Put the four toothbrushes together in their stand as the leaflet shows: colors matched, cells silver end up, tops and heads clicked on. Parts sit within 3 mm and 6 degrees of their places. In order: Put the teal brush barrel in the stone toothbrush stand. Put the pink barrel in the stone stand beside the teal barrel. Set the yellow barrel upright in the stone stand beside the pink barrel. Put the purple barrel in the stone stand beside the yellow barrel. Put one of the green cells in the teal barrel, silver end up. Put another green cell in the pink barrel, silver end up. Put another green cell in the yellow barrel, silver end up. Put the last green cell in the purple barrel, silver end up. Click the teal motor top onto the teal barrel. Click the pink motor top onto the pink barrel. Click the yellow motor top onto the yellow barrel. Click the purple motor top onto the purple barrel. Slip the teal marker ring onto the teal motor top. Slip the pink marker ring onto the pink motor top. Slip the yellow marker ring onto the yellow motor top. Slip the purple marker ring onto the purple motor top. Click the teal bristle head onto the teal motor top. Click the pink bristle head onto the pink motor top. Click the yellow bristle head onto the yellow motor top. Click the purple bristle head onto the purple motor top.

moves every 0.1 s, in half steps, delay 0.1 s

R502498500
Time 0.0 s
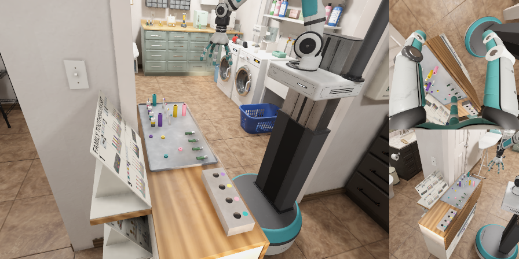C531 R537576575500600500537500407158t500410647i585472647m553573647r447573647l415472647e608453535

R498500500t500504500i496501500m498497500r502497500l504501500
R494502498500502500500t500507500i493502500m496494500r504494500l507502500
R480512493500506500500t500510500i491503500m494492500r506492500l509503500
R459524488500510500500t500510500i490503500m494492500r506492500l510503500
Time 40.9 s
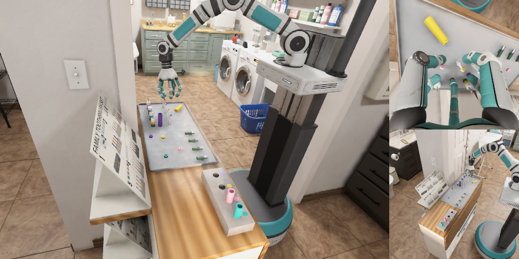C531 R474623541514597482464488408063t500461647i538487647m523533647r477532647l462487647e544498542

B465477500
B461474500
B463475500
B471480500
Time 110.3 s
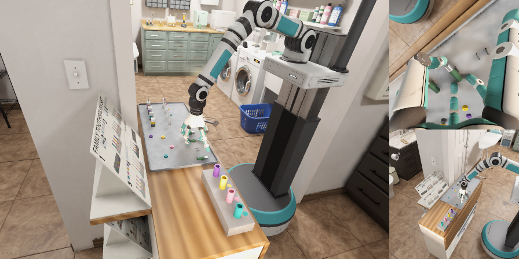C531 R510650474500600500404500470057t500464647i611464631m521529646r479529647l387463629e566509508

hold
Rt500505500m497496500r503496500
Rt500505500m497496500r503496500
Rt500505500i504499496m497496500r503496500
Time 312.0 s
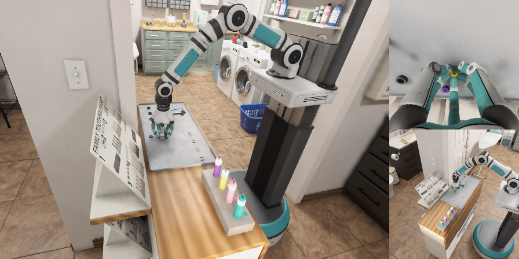C531 R472650477500600500446500416014t500486647i514496646m509512647r491513647l485495647e539514501

R506472498
R513452487
R530442464
R545444441500502500500
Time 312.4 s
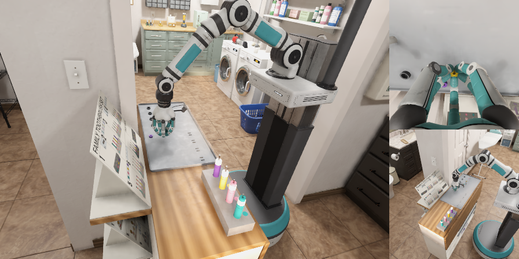C531 R474644475500600500446500416014t500486647i514496646m509512647r491513647l485495647e541510501

R556452429
R559462422
R559466420500502498500
R559466422
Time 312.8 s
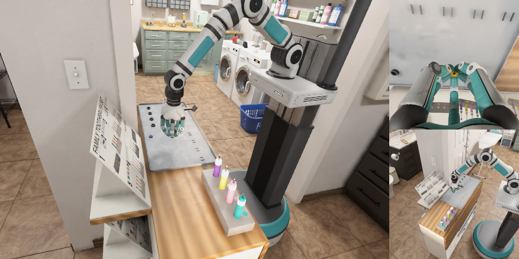C531 R487634459500600500445500417014t500486647i514496646m509512647r491513647l485495647e550500494

R559466422500502500500
R561466422500502500500
R561468422
R559468422498502498500
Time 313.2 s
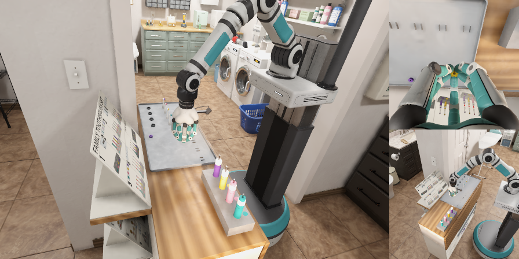C531 R502626439500600501443500418014t500486647i514496646m509512647r491513647l485495647e561494485

R559466420498504498500
R559466422
R559466422500502500500
R559466420
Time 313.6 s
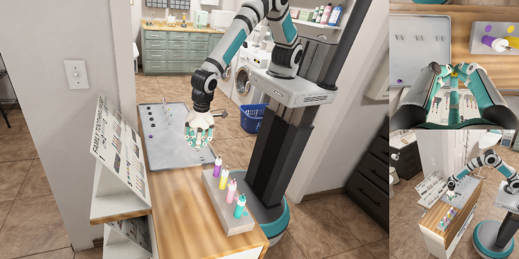C531 R514620423500600500442500419014t500486647i514496646m509512647r491513647l485495647e568492480

R561468422
R561468422498502500500
R559468422
R558472424500502498500i496501498m495495497r503494497l506504496
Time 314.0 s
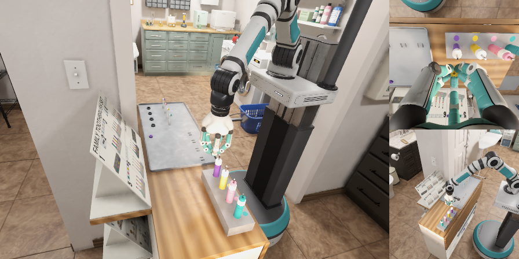C531 R527613405500600500441500419014t500486647i514496646m509512647r491513647l485495647e576491474

R548492439
R533512456
R519518479
R506512496498500500500
